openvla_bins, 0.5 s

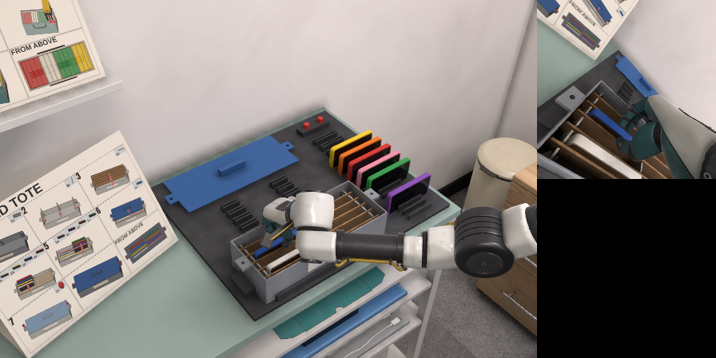R 27 131 1377, 8 64 77, -61 -58 55, 17, tips 15 31 124, 24 63 126, 6 63 126, -10 40 63, -21 38 58. Base. Camera 1106, -1 -75 -67

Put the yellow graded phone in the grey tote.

151 81 132 123 126 140 45 128 128 128 128 128 128 128 128 128 128 128 130 128 129 128 128 128 128
